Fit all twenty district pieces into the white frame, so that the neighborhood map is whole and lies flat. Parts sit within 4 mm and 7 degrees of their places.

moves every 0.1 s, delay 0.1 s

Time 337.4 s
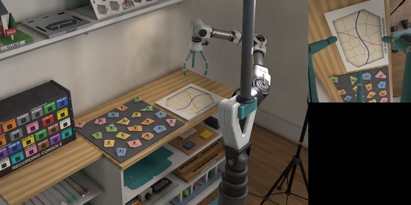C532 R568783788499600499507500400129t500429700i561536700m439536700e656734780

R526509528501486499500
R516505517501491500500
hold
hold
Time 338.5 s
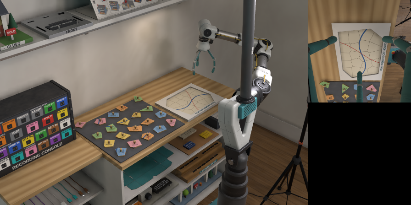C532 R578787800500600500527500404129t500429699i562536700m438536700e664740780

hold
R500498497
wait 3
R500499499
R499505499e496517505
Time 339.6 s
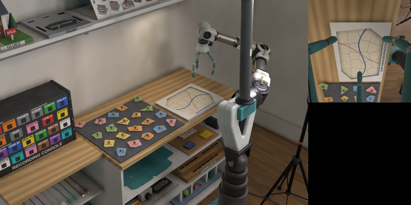C532 R578792800500600499527499404129t500429699i562536700m438536700e662748782

R501529499e496548508
R501522499e499534506
R501521498e500528506
R500520497e501528506
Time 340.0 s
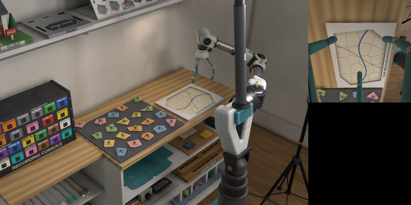C532 R578802800500600499527499404129t500429699i562536700m438536700e660765785

R501515497e500525506
R501506497501500501500
hold
R501497497
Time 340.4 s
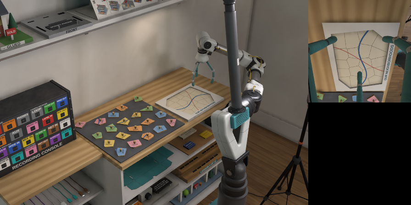C532 R578806800500600500527500404129t500429699i562536700m438536700e660772787

R500498498500500500500
hold
hold
hold
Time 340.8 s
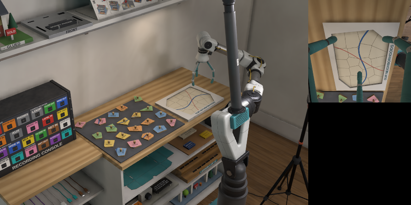C532 R578806800500600500527500404129t500429699i562536700m438536700e660773787

R494498495500502500500t500506501i497498500m503498500e498497500
R487497491500504500500t500511501i492495500m508495500e492491501
R472498483500507500500t500512500i490494500m510494500e483482502
R458500475500511500500t500511500i490494500m510494500e474473502
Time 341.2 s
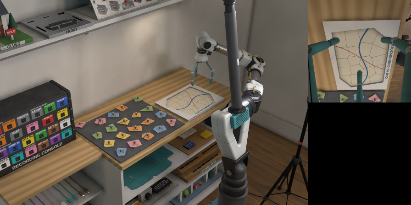C532 R576806799500600500524500403115t500438700i556532700m444532700e659771787

R443502468500514500500t500511500i490494500m510494500e459474504
R434504463500517500500t500512500i490494500m510494500e447477504
R428507459500519500500t500512500i490494500m510494500
R425509458500520500500t500512500i490494500m510494500
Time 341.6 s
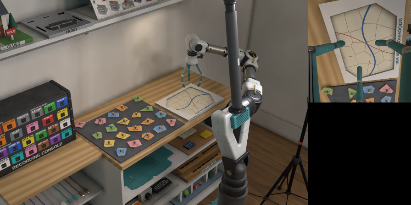C532 R558807789500600500509500400085t500453700i543525700m457525700e647763788

R425509457500520501500t500512500i489494500m510494500
R425511457500520501500t500512500i489494500m511494500e430494494
R425512458500520501500t500513500i489494500m511494500e429493489
R425512457500520501500t500506500i489494500m511494500
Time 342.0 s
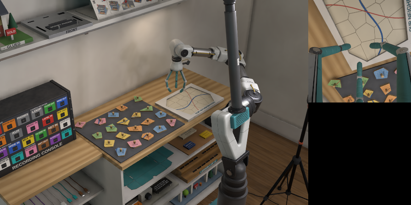C532 R534810776501600500487500401054t500469700i530517700m470517700e625760788

R425512457501520501500t500505500i495497500m505497500
R426514457501519501500i496497500m504497500
R430515461500518501500t500507498i495497498m505497498e433500473
R438515465500516500500t500501500i498499500m502499500e443503473
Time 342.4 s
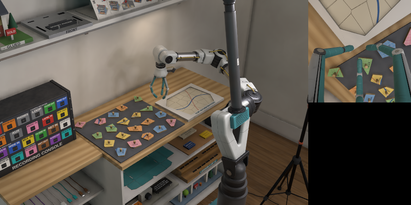C532 R510815763501600500466500406036t500476700i521512700m478512700e601758781

R453512473500513501500e457503478
R468510480500509501500
R482506489t500499500
R492503494
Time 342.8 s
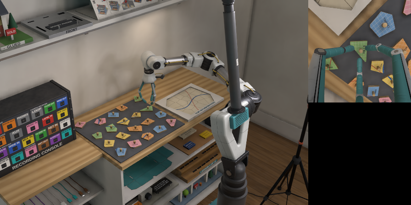C532 R495819755501600500453500412034t500477700i520512700m479512700e585758774

hold
hold
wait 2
R500510498501500500500t500506500i495497500m505497500
R500521498t500511500i490494500m510494500
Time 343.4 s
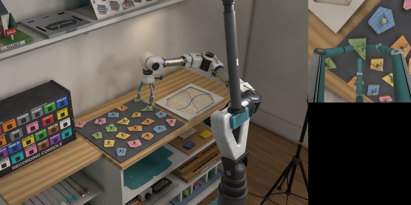C532 R494820754500600499452499412034t500477700i520512700m479512700e583759773

R501526499t500512500i489494500m511494500
R500522499t500504499i495497498m505497498
R501514499t500508497i490494496m510494496
Rt500502499i498499499m503499499
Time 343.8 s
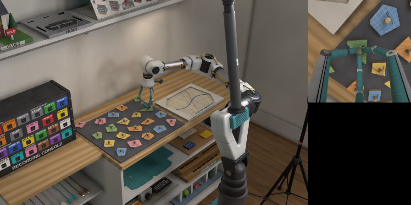C532 R494826754500600500452500412011t500488699i510506699m489506699e583763774

Rt500506499i494496499m507496499
Rt500508498i490494497m511494497
Rm511493496
hold
Rm510493496
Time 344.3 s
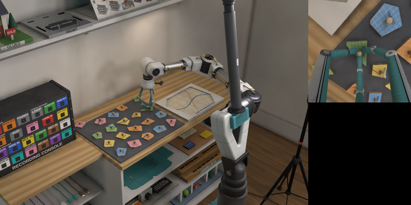C532 R494828754500600500452500412008t500490699i509505699m491506699e584764774

hold
R500499499
R501495500
R504490501500498500500
R512481506500492500500
R522474511500485500500e520489509
R536474519500476500500e533491516
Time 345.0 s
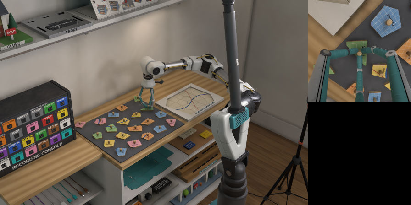C532 R495826755500600500454500411008t500489699i509505699m491506699e585763774

R547479525500469500500e544496521
R555484530500464500500e552502524
R558489532500461499500e556506523
R556494530500462499500e554509520
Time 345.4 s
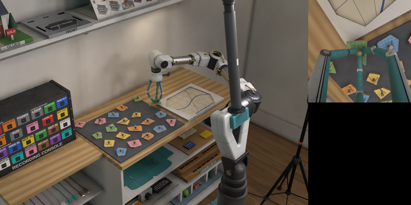C532 R508819762500600500483500401008t500489699i509505699m491506699e598760781

R551500526500466499500e549510516
R539505520500474499500m510492496
R527507514500481499500
R515505507
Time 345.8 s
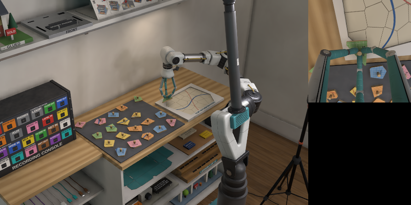C532 R525819772500600500521500402008t500489699i509505699m491506699e614763786

hold
hold
hold
hold
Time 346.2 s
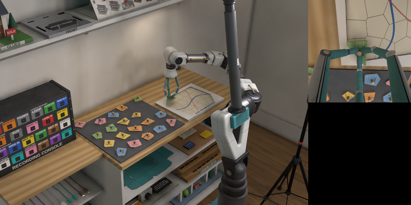C532 R528820774500600500530500405008t500489699i508505699m490505699e617764787

R500505499500498500500
R500510499500497500500
R500514499
R500514499
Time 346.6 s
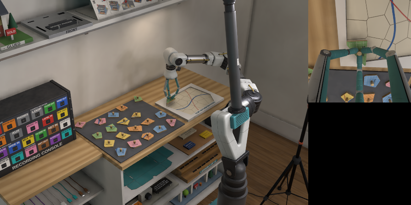C532 R528822774500600500532500405008t500489699i508505699m490505699e617765787

R500513499
R500511498
R498508498
R497505498501500501500
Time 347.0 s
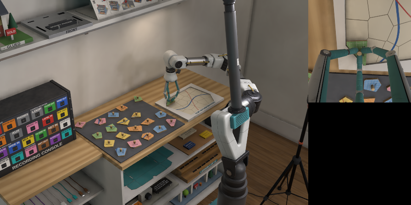C532 R528827774500600500533499405008t500489699i508505699m490505699e618768788

hold
R498501499
R499499499500500500500
hold
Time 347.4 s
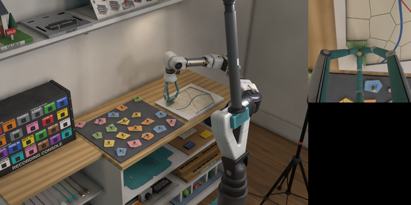C532 R528828774500600500533501405008t500489699i508505699m490505699e617768788

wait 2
R500500498t500504499i495497498m505496498
Rt500501500i500500501m501500500
Rt500499500i501500500m499500500
Rt500498500i501501500m498501500
R500498499t500498500i502501500m498501500
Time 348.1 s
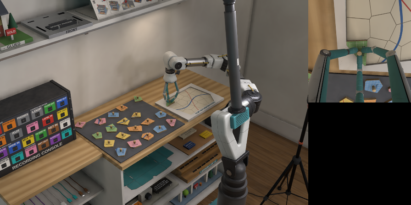C532 R527828774500600500533500405011t500488699i510506700m489506700e617769788

R500494499t500498500i502501500m498501500
R500487497t500492500i508504500m493504500
R500480493500502500500t500491500i509505500m492505500
R501475483500505500500
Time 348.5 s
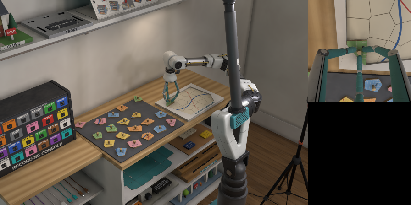C532 R527826774500600500533500405023t500481699i515509699m484509700e617768788

R501474472500509500500e496485497
R502479455500515500500t500499500e493484496
R502485442500520500500e488483494
R502489431500523500500
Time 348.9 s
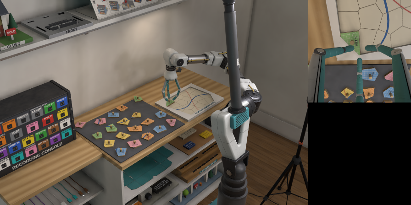C532 R528819764500600500522500402033t500477699i520511700m480512700e616764787

R502490426500525500500
R502494423500526500500
R503498424500526500500
R503502428499525500500e472484486
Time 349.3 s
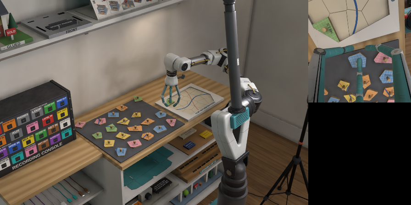C532 R528817742499600501495501400034t500477699i520511700m480512700e609758784

R503505436499522500500
R502507450499517500500
R502507465499512500500
R501505480499507500500
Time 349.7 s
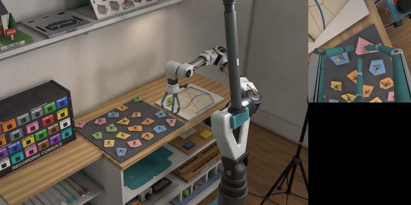C532 R529818722500600501472501404034t500477699i520511700m480512700e600753780

R501502490
hold
hold
hold
hold
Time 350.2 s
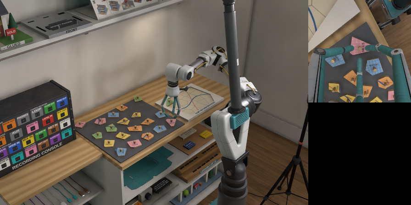C532 R529820719500600500468500405034t500477699i520511700m480512700e598752779

R500510499t500505500i495497500m505497500
R499521499t500511500i490494500m510494500
R500526499t500512500i489494500m511494500
R500523498t500503499i496498499m504498499
R500514498t500507498i491495497m509495497
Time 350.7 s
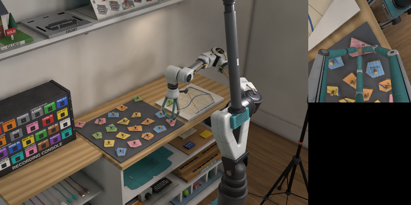C532 R529825719500600500468500405013t500487699i511506700m489506700e598755779

R500507498t500501500i499499500m501499500
Rt500505499i494497498m506496498
Rt500508497i490494496m510494496
hold
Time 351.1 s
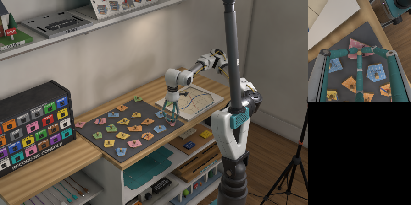C532 R529828719500600500468500405009t500488699i510505699m491506699e597758780

hold
R502495500
R504489503500499500500
R512481512500496500500e520491505
R521475522500493500500
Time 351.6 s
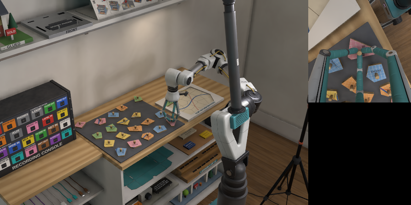C532 R530827719500600500468500405008t500489699i509505699m491505699e598757780

R535475537500489500500
R545478549500486500500
R554484557500483499500
R558487562501481499500e584514515
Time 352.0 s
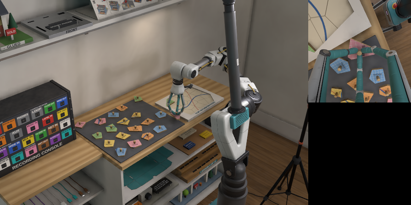C532 R538820729499600500478499402008t500489699i509505699m491505699e612756784

R560492563501480499500
R560495564501480499500
R561499564501480499500
R560501564501481499500e580525492
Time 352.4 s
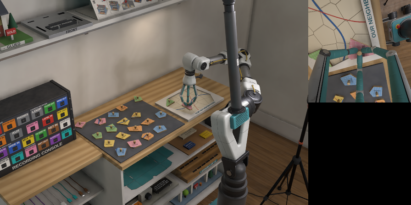C532 R557817750499600500499500400008t500489698i509505699m491505699e639761788

R557504559501482499500e574523488
R550505552501484499500e563520486
R539506540501487499500e547515487
R527506528500491499500
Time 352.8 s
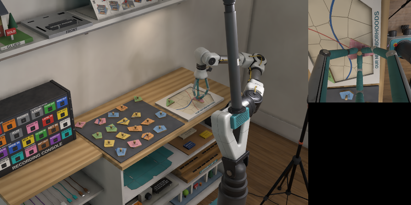C532 R575818770500600500519500402008t500489698i509505699m491505699e663768785

R515504515
R507502506
R502500501501499500500
hold
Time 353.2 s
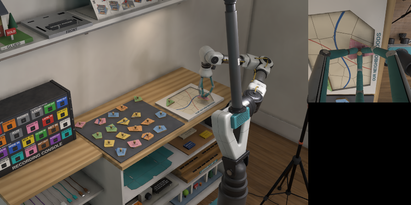C532 R582820777500600499526499404008t500489698i509505699m491505699e670771783

hold
hold
R499504499500499500500
R499510499
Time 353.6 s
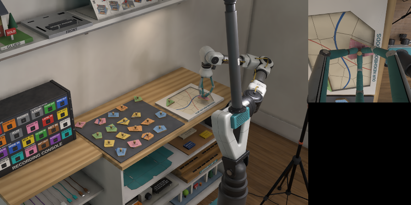C532 R582820777500600500527500404008t500489698i509505699m491505699e671771783

R499514499
R500514499
R500513499
R500511499
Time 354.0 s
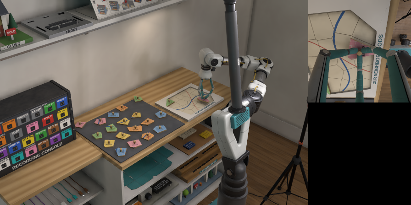C532 R582824777500600500528500404008t500489698i509505699m491505699e671772783

R501508498
R502505497
hold
hold
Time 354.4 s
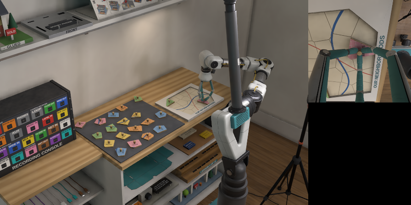C532 R582828777500600500528500404008t500489698i509505699m491505699e672773783

R500499498
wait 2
Rt500504499i495497498m504497498
R500500498t500501500i500500501m500500501
Rt500499500i501500500m499501500
R500499498t500498500i501501500m499501500
R500497498t500498499i502501499m498501499
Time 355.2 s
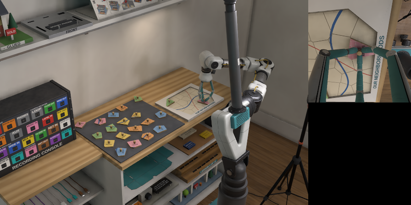C532 R583828777500600500528500404011t500487699i510506699m490506699e672774782

R499494498t500498500i502502500m498501500
R498487497t500492500i508505500m492505500
R496480495t500492501i508505501m491505501
R489476487t500494501
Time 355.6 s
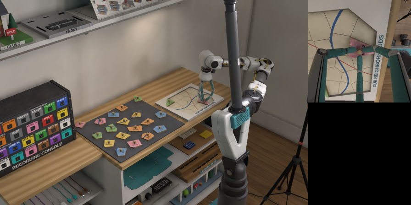C532 R582826777500600500528500404024t500481699i516509699m485509699e672773783

R480475476i503501500
R466479463t500499500e460482511
R455484452t500499500
R448488443
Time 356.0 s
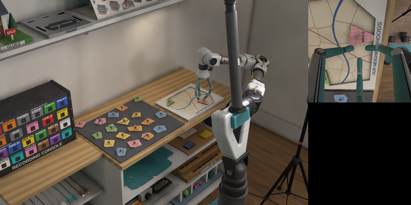C532 R575819769500600500528500404033t500477699i520511699m480512700e664770785

R444490438
R442492436e424480505
R442495435e422479499
R441498435
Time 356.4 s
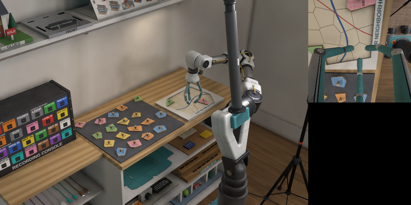C532 R557816751500600500528500404033t500477700i520511699m480512700e641763788

R442499435
R442500435
R442501435e421489476
R442502435e424490471
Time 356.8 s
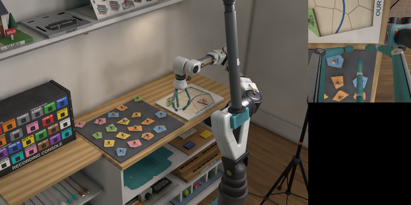C532 R539816730501600500528500404033t500477700i520511699m480512700e614756785

R442502436e426493466
R446504440e433495464
R452505446
R463505459
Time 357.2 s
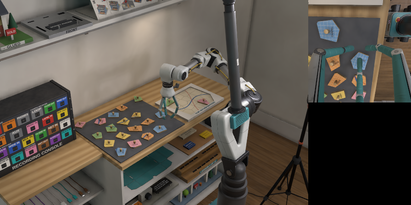C532 R521818711501600500528500404033t500477700i520511699m480512700e589753774

R475505470
R486504483
hold
hold
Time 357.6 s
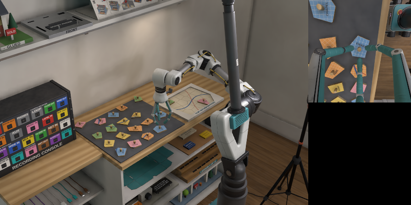C532 R512819702501600500528500404033t500477700i520511699m480512700e577753766

hold
hold
R500510499t500506500i496498500m505497500
R500521499t500511500i491495500m510494500
R501526499t500512500i490494500m511493500
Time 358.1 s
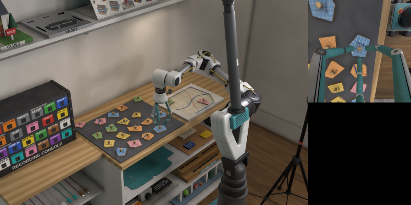C532 R512821701500600500528500404027t500480700i518510699m483510700e576754766

R501523498t500505500i496498500m505497500
R500514498t500503500i496498500m503498500
Rt500504499i496498499m505497498
R500503498t500505498i495497498m506496497
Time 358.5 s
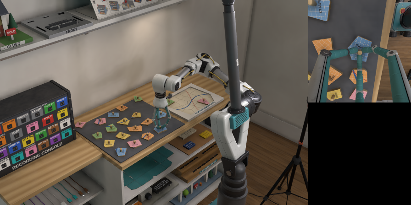C532 R512828701500600500528500404010t500489700i511506700m490506700e576758767

Rt500505498i494496497m507496497
Rt500505498i493496497
Rt500506498i493496497m507496497
Rt500507498i492495497m509495497
Rt500508497i491495496m509494496
R500499499i491495497
R502495500500501500500
R504489503500503500500
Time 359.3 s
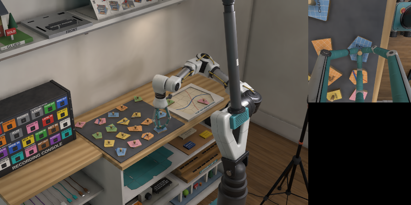C532 R512828701500600500528500404008t500490699i510506699m491505699e576758767

R512481512500509500500e518487509
R522475522501516500500
R536475536501526500500
R547479548500535500500
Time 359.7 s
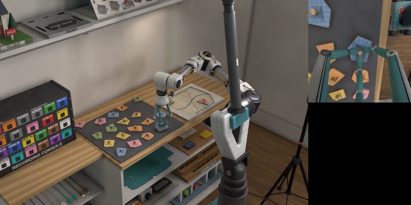C532 R515824705500600500520500402008t500490699i510506699m491505699e580755769

R555484557500541500500e576492536
R559487562500545500500t500507498i491493497m509495497e583495533
R561492563500546500500e587498527
R561497562500546499500e589504523
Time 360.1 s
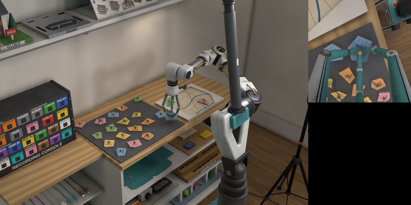C532 R531818722499600500479500402008t500490699i510506699m492505699e602751780

R557502558500543499500e584509517
R551505551500539499500e575512511
R539506539500530499500
R527506527501521499500i490495496
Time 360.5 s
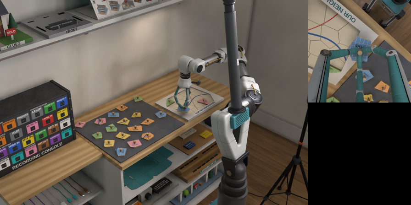C532 R549818741499600500436499424008t500490699i510505699m492505699e629753786

R515504514501512499500
hold
hold
hold
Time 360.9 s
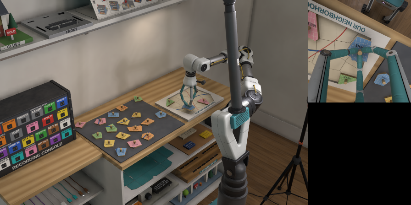C532 R556820749500600500422500437008t500490699i510506699m492505699e639755787

R500499499
hold
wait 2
R500504498500502500500
R501510497500505500500
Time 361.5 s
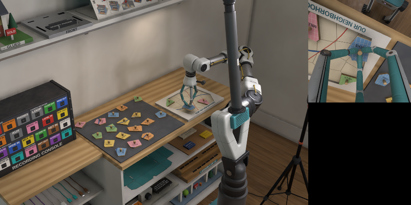C532 R556820749500600500422500437008t500490699i510506699m492505699e639755787

R501514497
R500514498
R500512498
R500511498
